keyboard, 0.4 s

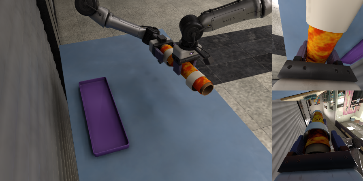R 144 545 812, 42 -1 -91, 91 0 42, 75. L 189 545 715, 0 100 0, -90 0 -45, 54. Camera 706, 0 68 73, 100 0 0

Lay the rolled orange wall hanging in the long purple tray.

R> a1 w2 z13 L> x3
